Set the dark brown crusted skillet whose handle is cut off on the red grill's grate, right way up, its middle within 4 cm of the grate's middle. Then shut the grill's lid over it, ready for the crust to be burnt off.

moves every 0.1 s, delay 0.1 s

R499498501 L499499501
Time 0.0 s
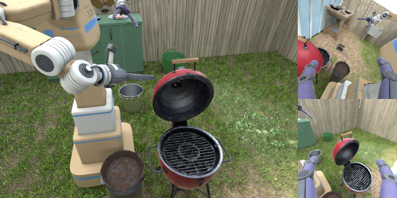C538 R487580398548538579586500448126t500426646i500574647e401531369 L466577540524540411420456459126t500575646i500426647e414573636

R499499501 L499500501
R499502501e500503500 L498502501e500503500
R498506501e500507500 L498506501e500506501
R498509501e500511500 L499509501e500509501
R499512501e500514500 L499512501e500513501
R499515501e500517500 L499516501e500516501
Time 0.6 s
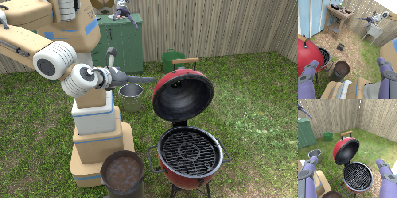C538 R487583398548538579586500448126t500426646i500574647e401534369 L466580540523540411420456459126t500575646i500426647e414575636

R498518501e501519500 L499519501e500519501
R499520501e501519500 L499521501e499520501
R499524501e502521500 L498524501e497522500
R498521501e501520500 L498521501e499520500
R499518500e501519500 L499519501e500519501
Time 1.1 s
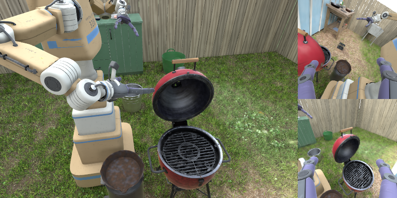C538 R487595398548538579586500448126t500426646i500574647e402544369 L466592540524540411420456459126t500575646i500426647e413586637

R499517501e501519500 L499518501e501519501
R499518501e500520500 L499518501e501519501
R498518501e500520500 L499518501e501519501
R498519501e500520500 L498520500e500520500
R499517501e501519500 L498518500e500519500
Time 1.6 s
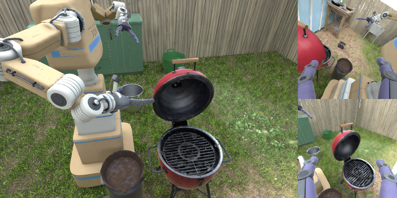C538 R487606398548538579586500448126t500426646i500574647e402555369 L466603540523540411420456459126t500575646i500426647e414596637

R499517500e501518500 L499518501e500519500
R499517501e501517500 L499517501e501518501
R499517501e500518500 L499517501e501519501
R499517501e500520500 L499518501e501519501
R499516501e500519500 L499518501e501519501
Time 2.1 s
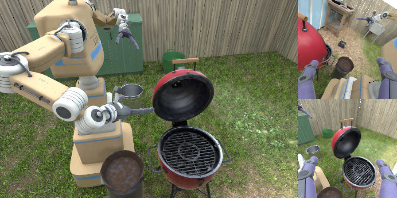C538 R487617398548538579586500448126t500426646i500574647e402566370 L466613540524540411420456459126t500575646i500426647e414607637

R499519501e501520500 L499520501e500520500
R499518501e501519500 L498518501e501520500
R499517500e501518500 L498518501e501519501
R498519501e501520500 L499520501e501521501
R499518501e501520501 L499518501e502520500
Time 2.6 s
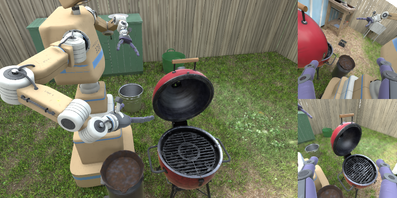C538 R487628398548538579586500448126t500426646i500574647e402576370 L466624540523540411420456459126t500575646i500426647e414618638

R499519501e501520500 L499520501e501520500
R499519500e501520500 L499520501e501520501
R499519501e501520501 L499520501e501521501
R499518501e501520501 L499518500e502520501
R499518501e501520501 L499518500e501520500
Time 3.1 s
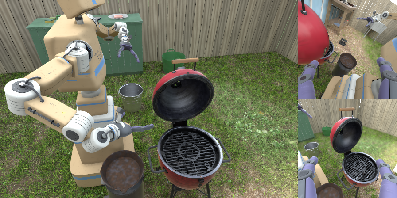C538 R487640398548538579586500448126t500426646i500574647e403588370 L466636540523540411420456459126t500575646i500426647e414629638

R499518500e501518501 L499518501e501519500
R499518500e501518501 L499519501e501520501
R499518501e501520501 L499519501e501519502
R499519501e501521501 L499519501e501519502
R499518501e501519501 L499518501e502517502
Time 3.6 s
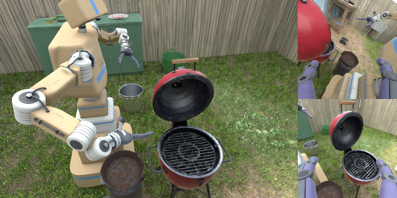C538 R487651398548538579586500448126t500426646i500574647e403598371 L466647540524540411420456459126t500575646i500426647e415640639

R498518501e501519501 L499520500500500501500e501518502
R499517501e501518501 L499520500e501519501
R499517500e502518501 L499520501499500501500e500520501
R499518500e502519501 L499522501499500501500e501521501
R499520501e501521501 L500524501500500502500e502523500
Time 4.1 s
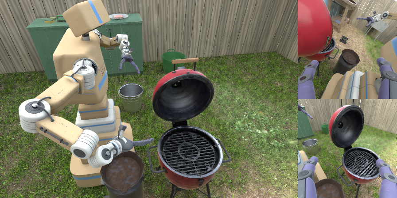C538 R487661398548538579586500448126t500426646i500574647e403609371 L466658540523540411421455459126t500575646i500426647e415650640

R499518501e501520501 L500522501500500502500e502522499
R499516501e501518501 L499520501e501520500
R499513501e500516502 L499518501500500501500e502519501
R499510501e500515502 L499514501e504517501
R499507500e500511501 L499509500499500501500e503512501
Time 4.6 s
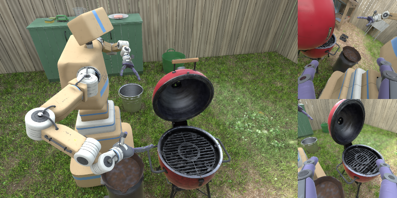C538 R487672398548538579586500448126t500426646i500574647e403619372 L466671540522540411422452459126t500575646i500426647e416662640

R499503500e501507500 L499505500e501507500
L499502501500500500500
hold
hold
R499500501499499499500t500501500i500499500
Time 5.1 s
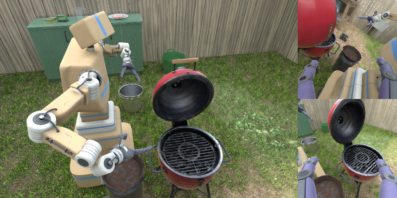C538 R487674398548538579586500448126t500426646i500574647e403622372 L466674540522540411422452460126t500575646i500426647e416665640

R496504501497494495500t500512500i500488500
R493509501495489491500 L499499500
R491514502493484488500t500511499i500489499
R489517502490480484500t500507499i500490499
R488520502489477481500t500506500i500489500
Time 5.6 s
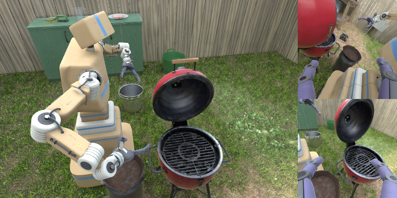C538 R485677398542538583591489459109t500437646i500563647e409620371 L466674540522540411422451460126t500575646i500426647e417665640

R486522502489475479500t500505500i500488500
R486523502490475478500t500506500i500488500
R486523501491475478500t500507500i500488500
R485524500491475477500t500508500i500488500
R484526500492475475500t500508500i500488500
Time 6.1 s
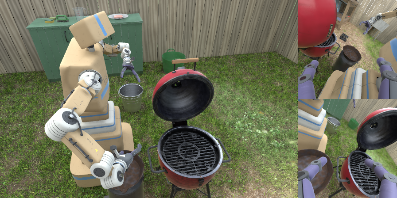C538 R477691399516543589584447510081t500447646i500545647e427616369 L466674540522540411422451460126t500575646i500426647e416665640

R483525499494477475500t500508500i500489500
R483526498495477475500t500508500i500495500
R482526497496477474500t500508500i500496500
R482526497496477474500t500511500
R481526496497478473500t500504500i500491499
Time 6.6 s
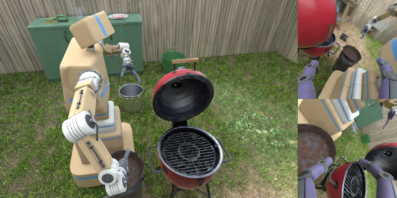C538 R469704398500548588543421544058t500458646i500533647e440620370 L466674540522540411423451459126t500575646i500426647e416665640

R480526495498479472500t500503500i500499500
R479526494499480471500t500505499i500493499
R479526493499481472500t500504500i500503500
R478526493498482471500
R477526494498482469500
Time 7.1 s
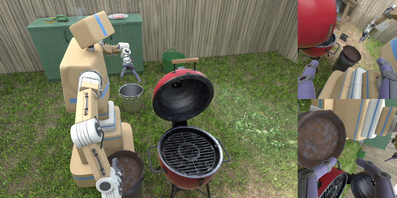C538 R458721394492553584472418549042t500468646i500527646e443629370 L466674540522540411422451460126t500575646i500426647e416665640

R478524495498483469500
R477524495497485468500
R477521496495487468500
R476519497494488468500
R476517498493489468500
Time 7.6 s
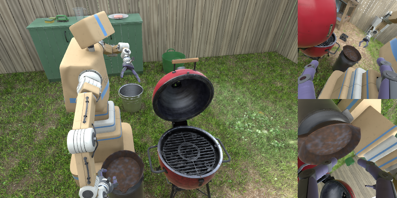C538 R447734391499559581422449536045t500469646i500530646e436639370 L466674540522540411422451460126t500575646i500426647e416665640

R476515499491490468500
R477513500489491468500
R477511502487492468500
R479509503486494469500
R480509504485494469500
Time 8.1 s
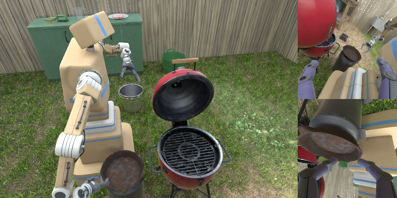C538 R433744390525566571403516519045t500469646i500530646e422647371 L466674540521540411422451460126t500575646i500426647e416665640

R481509506483495470500
R484508508482496471500e460517517
R487508510481497471500
R489508511480498473500
R492508512482498478500
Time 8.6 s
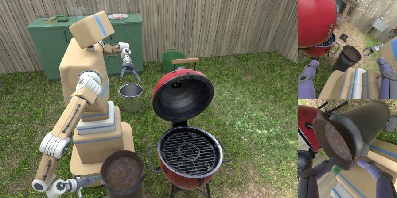C538 R425749393556563554427569496045t500469646i500530646e401657380 L466674540521540411422451460126t500575646i500426647e417665640

R494507510486499482500e474520531
R496505508490499487500e479517526
R496503505493500491500e487510520
R498502503496500495500e493505511
R499500501
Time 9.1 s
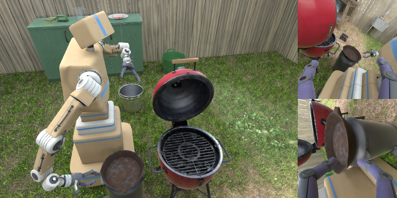C538 R423753397574554541452584476045t500469646i500530646e387667394 L466674540522540411422451460126t500575646i500426647e417665640

hold
hold
hold
hold
R500498500
hold
